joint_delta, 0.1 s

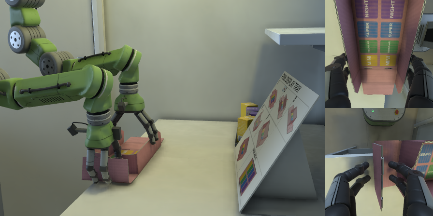R joints 0 -7 45 61 147 122 49, 501 -162 28, 0 15 -99, 0 99 15, 43, tips 18 -29 147, 18 30 147, -18 33 147, -18 -29 147. L joints -18 -4 50 55 45 -127 63, 501 58 58, 0 0 -100, -100 1 0, 126, tips 18 76 145, 18 -77 145, -18 -78 144, -18 76 145. Torso joints 757. Base. Camera 868 -1043 405, -23 95 -21, 97 23 -2

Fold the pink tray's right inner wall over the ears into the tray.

R491496505502469501509489t500506500i500494500m500494500r500506500 L500501497500498503497496t500499500i500505502m500499501r500496502 B500500500
